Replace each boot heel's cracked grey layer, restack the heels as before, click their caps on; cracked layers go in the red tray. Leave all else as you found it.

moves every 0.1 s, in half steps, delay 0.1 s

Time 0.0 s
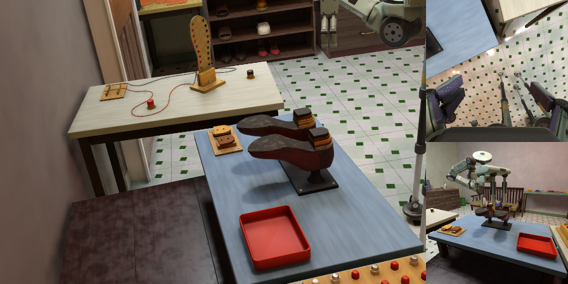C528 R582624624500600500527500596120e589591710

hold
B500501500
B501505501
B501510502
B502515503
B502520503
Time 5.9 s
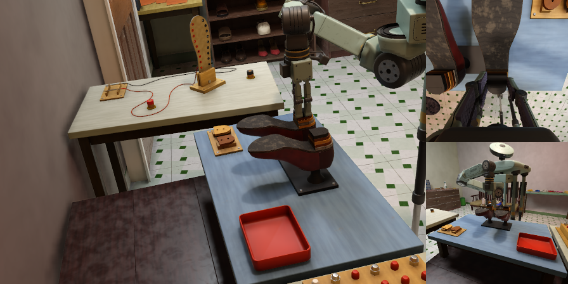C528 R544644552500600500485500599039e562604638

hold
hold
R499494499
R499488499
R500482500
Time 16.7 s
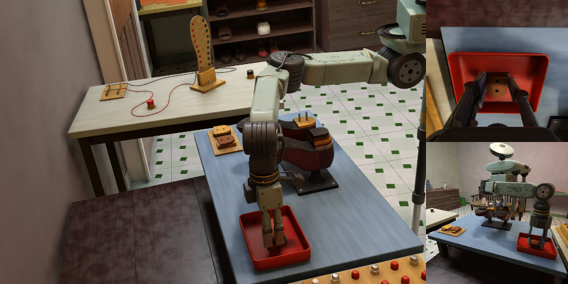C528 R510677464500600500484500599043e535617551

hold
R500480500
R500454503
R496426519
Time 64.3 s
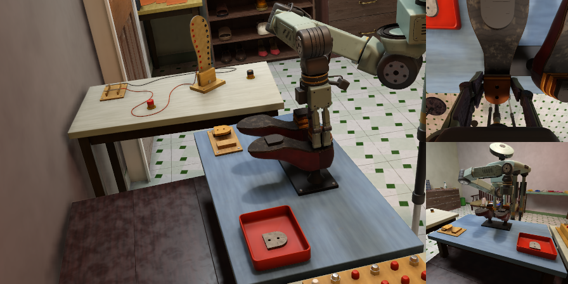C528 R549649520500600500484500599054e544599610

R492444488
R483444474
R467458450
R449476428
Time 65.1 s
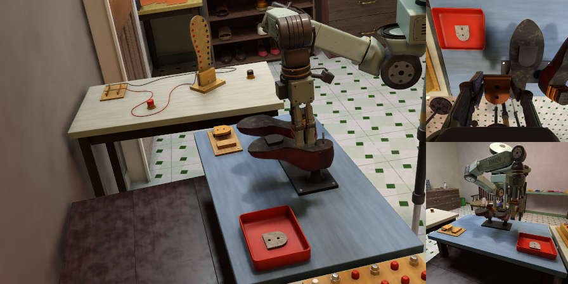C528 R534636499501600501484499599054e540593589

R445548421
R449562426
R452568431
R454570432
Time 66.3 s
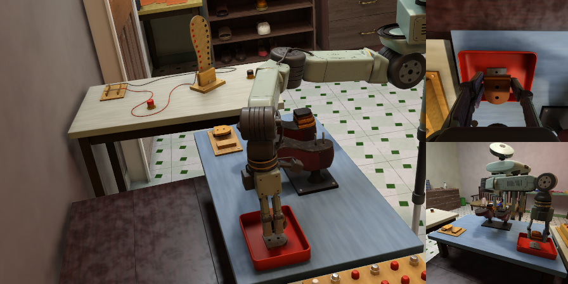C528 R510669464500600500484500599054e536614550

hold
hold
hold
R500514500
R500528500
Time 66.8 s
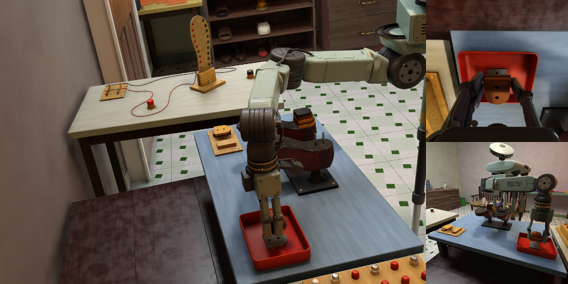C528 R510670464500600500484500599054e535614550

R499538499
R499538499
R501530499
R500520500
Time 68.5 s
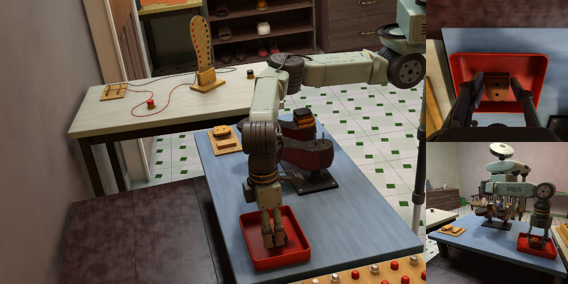C528 R510677464500600500485500599051e535617550

R500500500500500500490
R500500500500500500490
R500500500500500500490
hold
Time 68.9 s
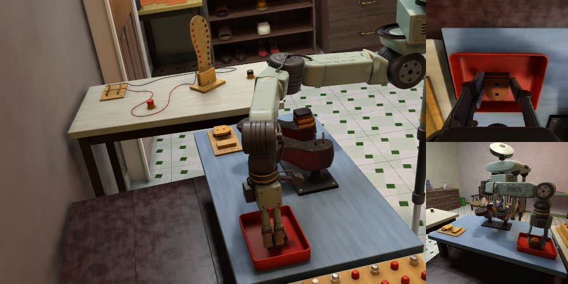C528 R510677464500600500485500599050e535617550

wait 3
R500484500
R499464504
R496438519
R491422536
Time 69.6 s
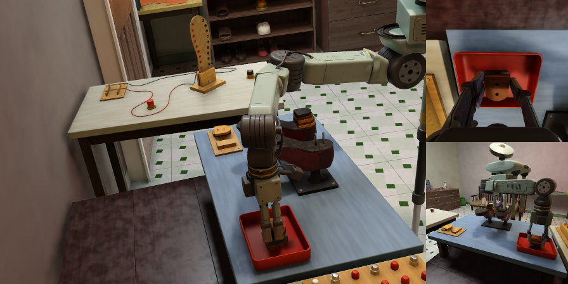C528 R510672464500600500485500599050e535616550

R488412554
R486416568e502450557
R485418576500502500500
R483420577
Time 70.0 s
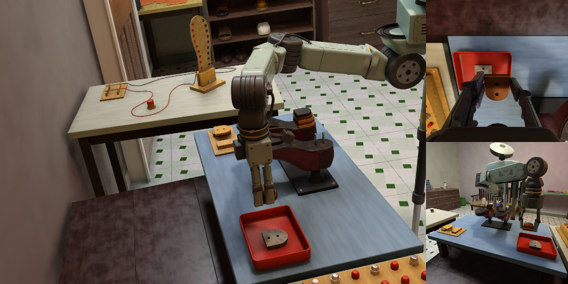C528 R507654477500600500485500599050e535606560

R482426581501502499500
R482438587
R477458599501502499500
R477480607
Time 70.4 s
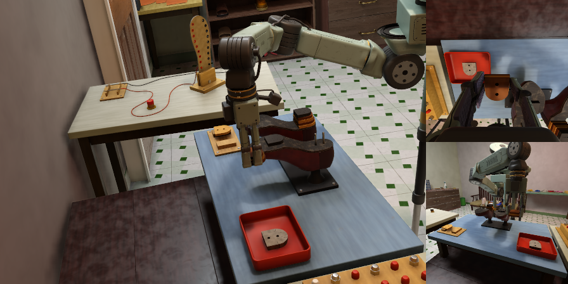C528 R502639497500600499487501599050e537598578

R476496611501504499500
R475500610
R476500608500502500500
R477500607501502501500
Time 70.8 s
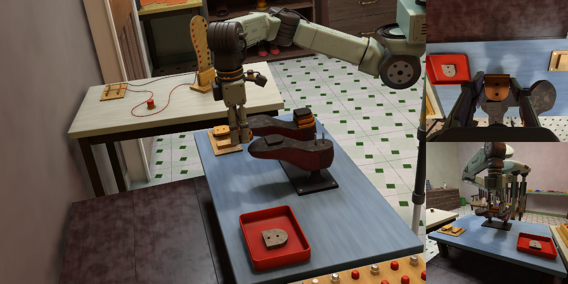C528 R497638521500600499488501599050e540598598

R477500607
R475500610501502499500
R476500611501504499500
R476502611
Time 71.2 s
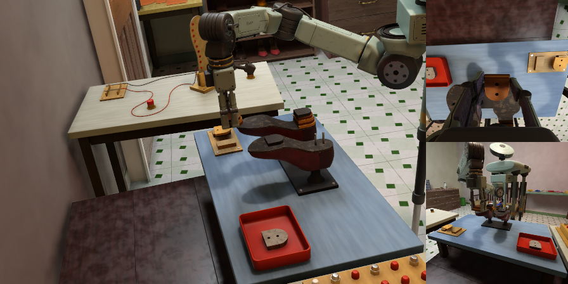C528 R492638544500600500490500600050e546600614

R477506607500502500500
R476514606500502500500e532510557
R478538597e528520553
R482562581e522532547
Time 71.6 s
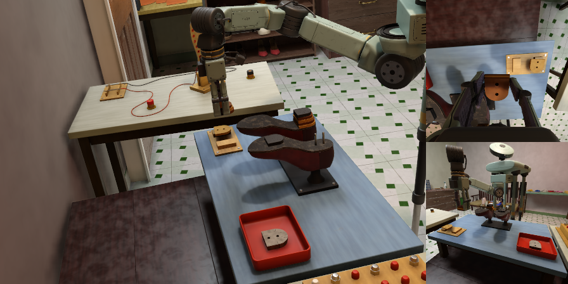C528 R488640564500600499492501600050e551602623

R484582573500502500500
R485586563
R489578550
R492566539
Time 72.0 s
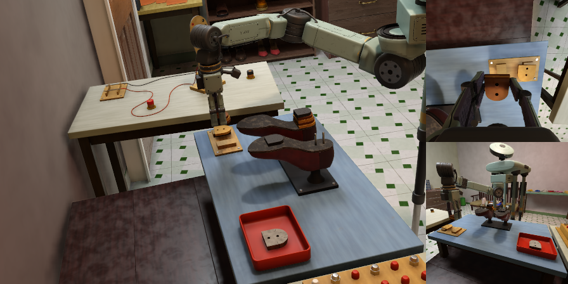C528 R484659580500600499492501600050e555612634

R494550530
R496534519
R499516507
hold
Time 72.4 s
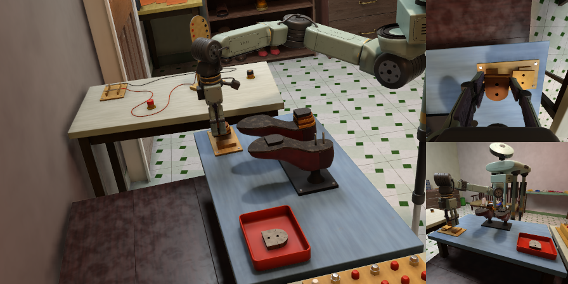C528 R484667584500600499493501600050e557616637

hold
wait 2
R499502518
R499504540
R498510561
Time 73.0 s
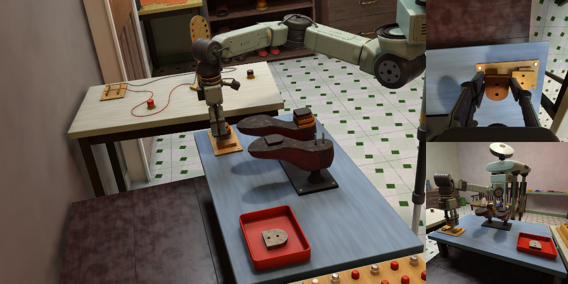C528 R484667586500600500492500600050e557616637

R498516569
R498524558
R499528537
R499524518503498500500
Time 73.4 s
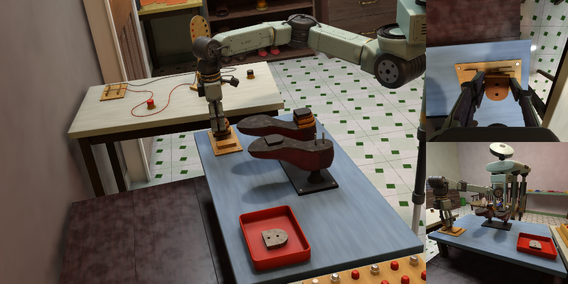C528 R483671599500600499493501600050e562620643

R499514507
R500506500
R501502499500500500513
hold
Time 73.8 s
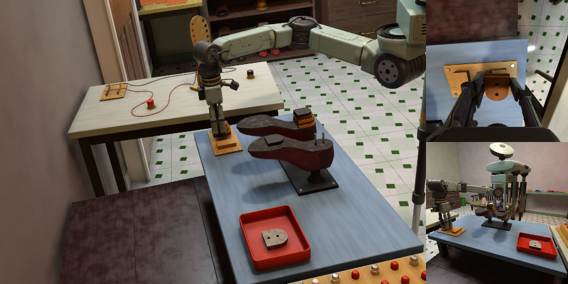C528 R483674601500600500492500600050e562620643

R500502500
hold
hold
R500508500
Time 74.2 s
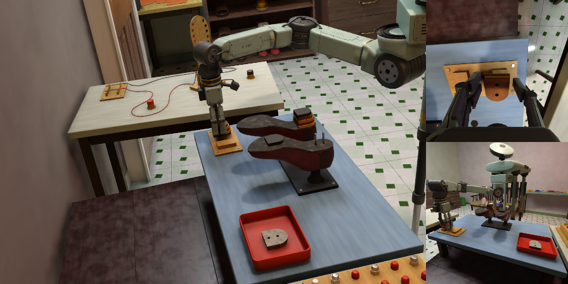C528 R483674601500600500492500600063e562620643

R500514500500500500460
R500512500500500500460
R500504500500500500460
R500500500500500500460
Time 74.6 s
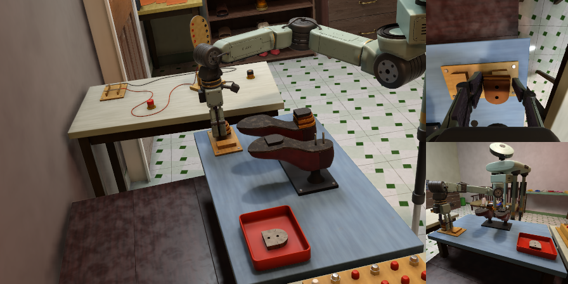C528 R483676601500600500492500600057e562621643

R500500500500500500490
R500500500500500500490
R500500500500500500490
hold
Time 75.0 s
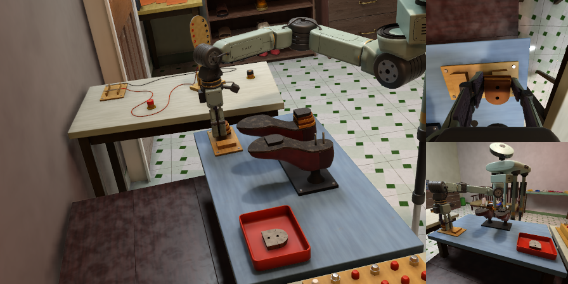C528 R483676601500600500492500600054e562621643

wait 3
R504484496
R509464487
R524442471
R538428453
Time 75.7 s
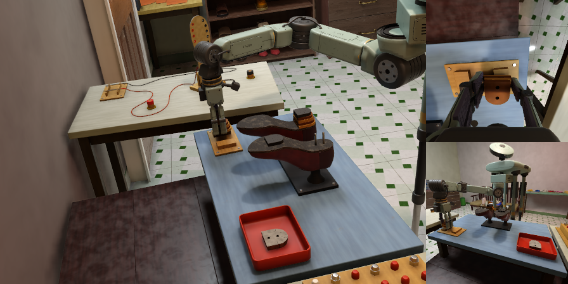C528 R484673600500600500492500600054e563620643

R550424440
R551426436499498499500
R553428434
R554426433499498499500
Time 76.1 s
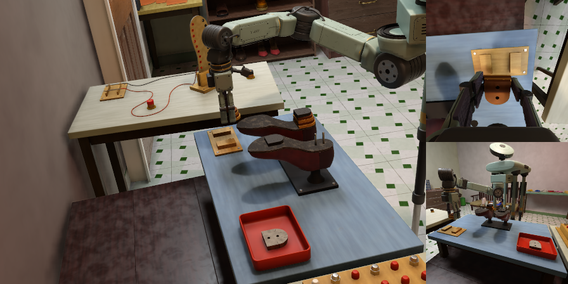C528 R495656586499600500491500600054e564609642

R554426433
R557430430499496499500
R559448427
R565462418
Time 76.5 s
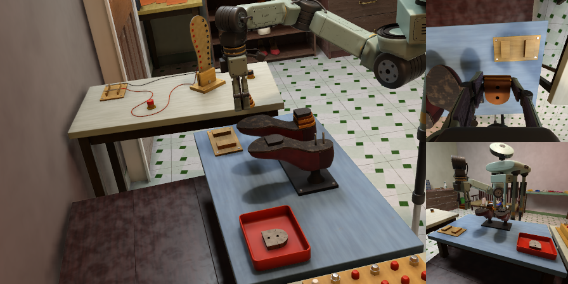C528 R507641572499600500489500599054e564601638

R569478414501496499500
R569492414
R569498414499498499500e485474467
R570500412499498499500e483472462
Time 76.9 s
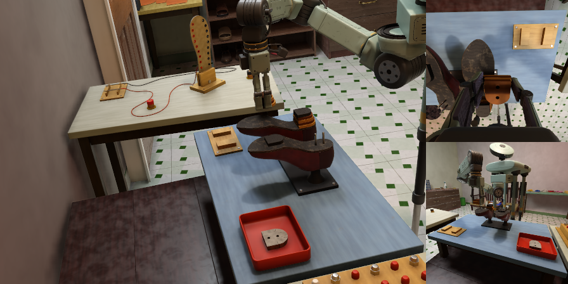C528 R519637556500600501487499599054e561596633

R570500412499496499500e469490457
R570500412e456506451
R569500414e455504442
R567502415e451512435
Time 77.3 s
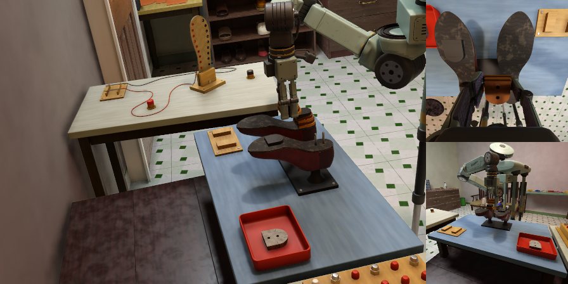C528 R534637538500600501485499599054e555593624

R558510428499498499500e460510441
R547522443e473504453
R530526465
R513526482
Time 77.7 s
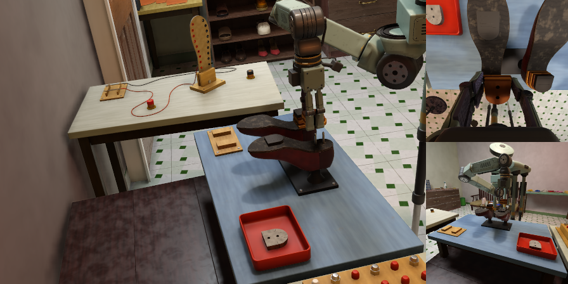C528 R547639522500600501484499599054e547594611

R503516494
hold
hold
hold
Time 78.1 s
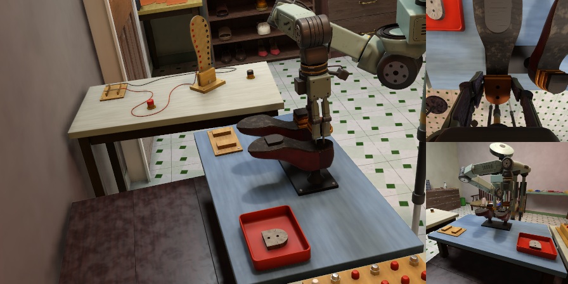C528 R549643520500600500484500599054e546595609

hold
R500502500
R500506500
R500510500
R500510500
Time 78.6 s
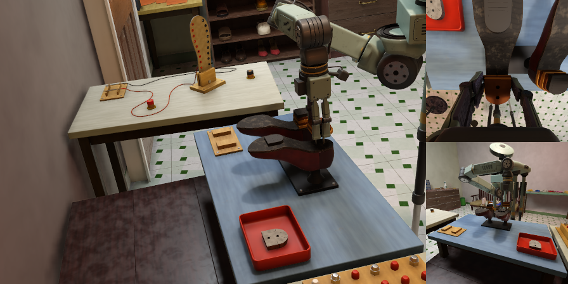C528 R549644520500600500484500599054e546595609

R501510499
R501510499
R500510500
R501510501500500500500
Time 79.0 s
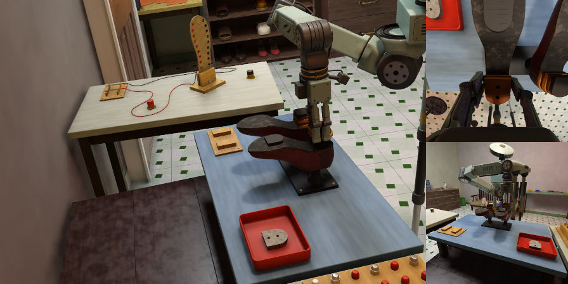C528 R549646520500600500484500599054e545596609

R501510501
R501510499
R501510499
R501510501
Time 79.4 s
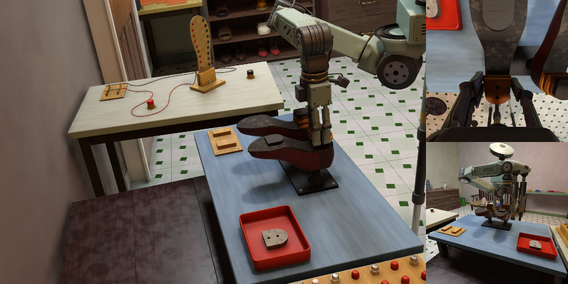C528 R549648520500600500485500599054e545597610

R501512501
R500512500
R501510499
R501510499
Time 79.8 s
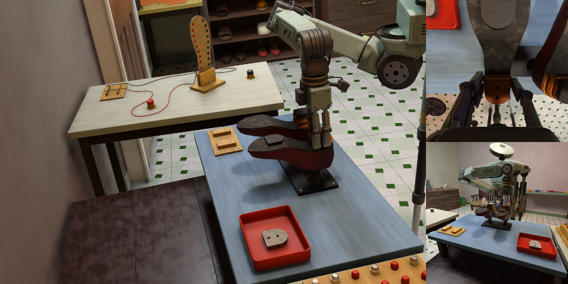C528 R549651520500600500484500599054e545598610

R501510501
R501508501
hold
hold
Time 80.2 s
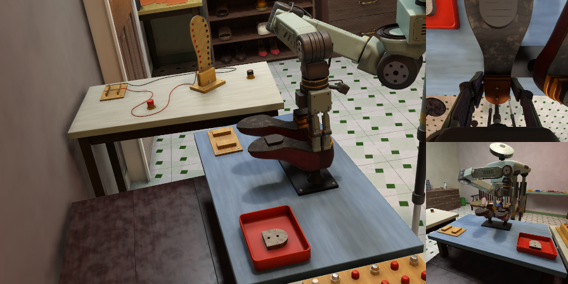C528 R549652520500600500484500599054e544598610

hold
R501500499500500500510
R501500499500500500509
R500500500
hold
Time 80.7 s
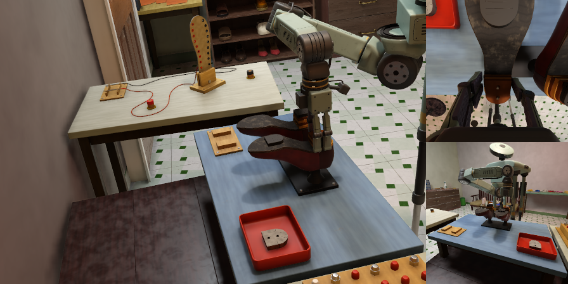C528 R549653520500600500484500599061e544598610

R500486500
R500462500
R494440500500500500490
R483430498
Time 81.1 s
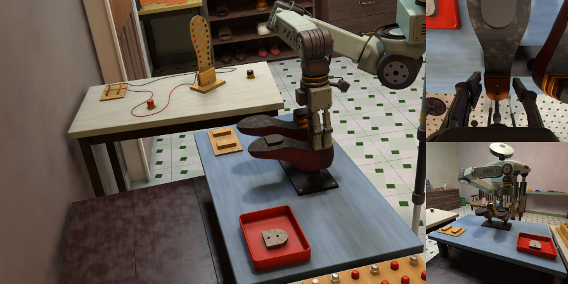C528 R549647520500600500484500599062e545596609

R463442493
R436462490
R417482489
R412494489
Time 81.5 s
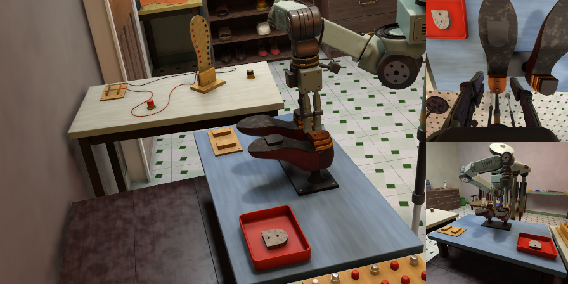C528 R541637518500600500484500599053e545594607

R417502489
R430508490
R447510492
R467512494
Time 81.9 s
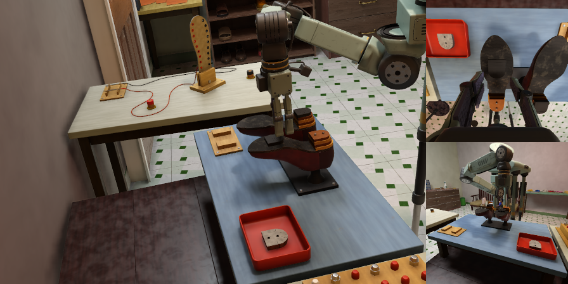C528 R523637516501600500485500599053e542597601

R481510496
hold
hold
R500500500
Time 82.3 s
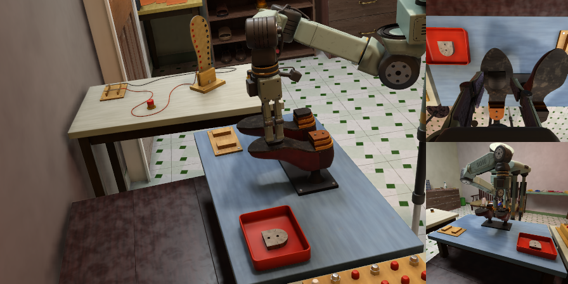C528 R519638515500600500484500599053e541598601

hold
hold
R500512500
R500522500
R499526501
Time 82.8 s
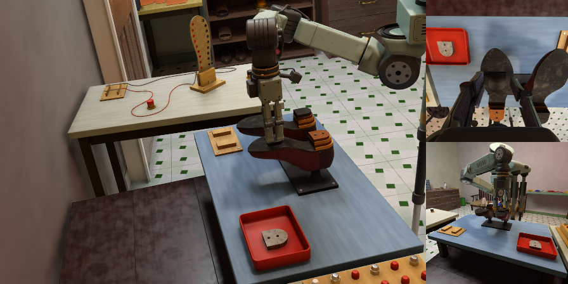C528 R519640515500600500484500599053e541598601

R500518500e500502503
R500508500
hold
hold
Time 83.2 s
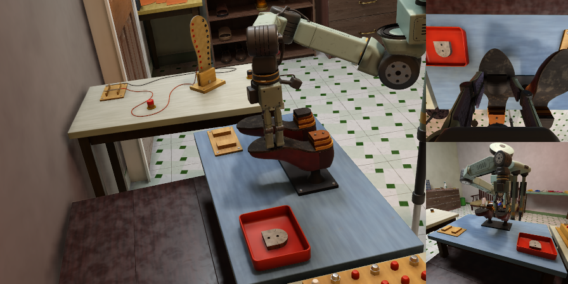C528 R519643516500600500485500599053e541599602

R500500500500500500460
R500500500500500500460
R500500500500500500460
R500500500500500500460
R500500500500500500461
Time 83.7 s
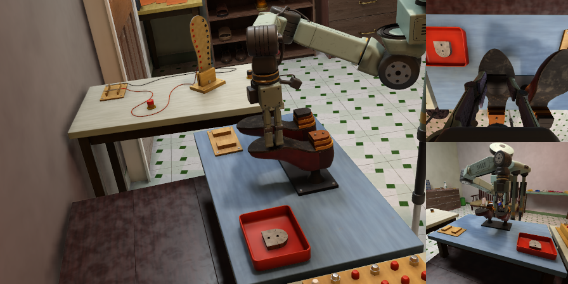C528 R519643516500600500485500599039e541599602

R500502500
hold
hold
hold
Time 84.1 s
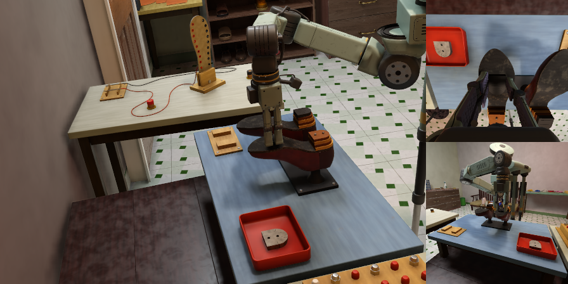C528 R519643515500600500485500599034e541599602

hold
R504486501
R514470502
R541464505
R570470510
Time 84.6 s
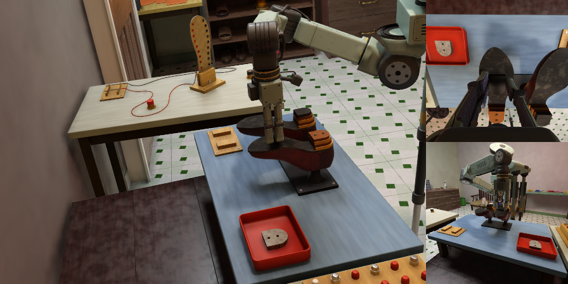C528 R520640516500600500485500599034e542598602

R591484513
R597496516
R590510512
R570520510
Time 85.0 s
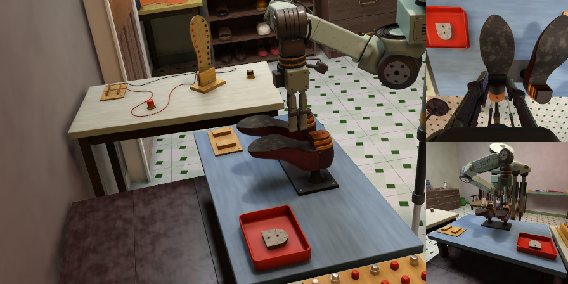C528 R538636518499600500484500599034e545594607

R546528507
R521530503
R509526503
R503520500e500502503
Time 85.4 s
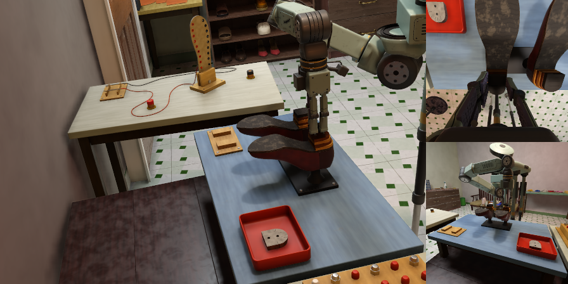C528 R548641520500600500484500599035e546595609

R501510499
hold
hold
R500506500
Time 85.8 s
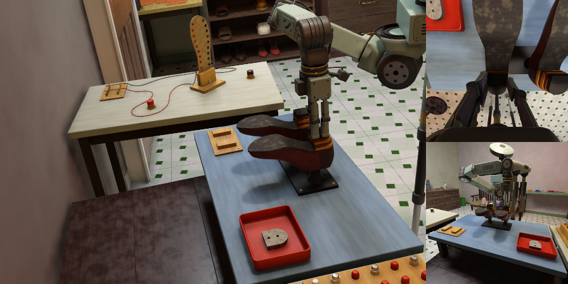C528 R549644520500600500485500599037e546595609

R500512500
R500516500
R500520500
R500522500
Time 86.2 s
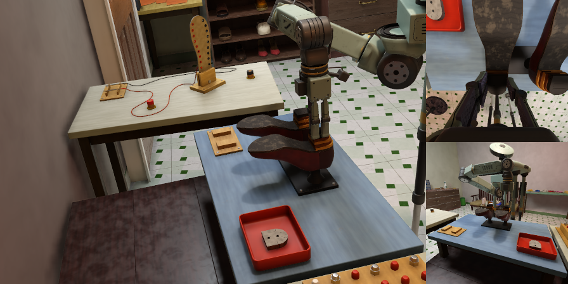C528 R549644520500600500485500599038e546595609

R501524501
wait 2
R501514501
R501506501
R501502501
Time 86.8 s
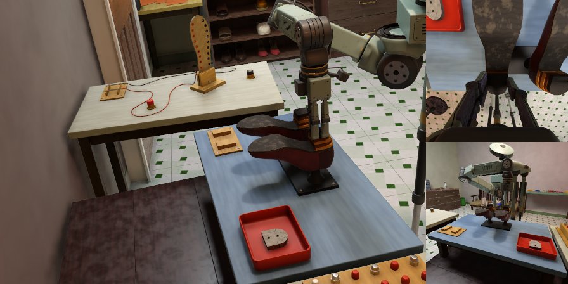C528 R549644520500600500485500599039e546595609

R501498501
R501496501
hold
hold
R500500500
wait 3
R500500500500500500510
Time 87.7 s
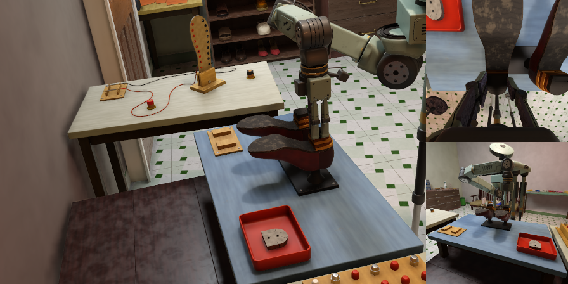C528 R549644520500600500485500599039e546595609

hold
hold
hold
hold
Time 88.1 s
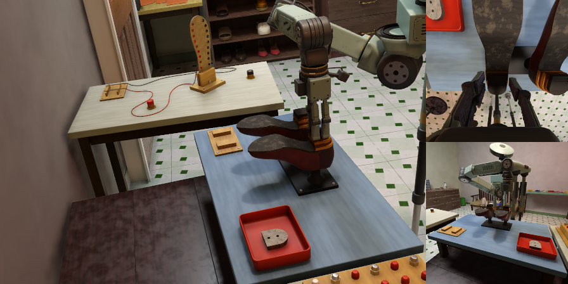C528 R549644520500600500485500599049e546595609

hold
R501494501
R501478501
R506460500500500500540
R517444502500500500540
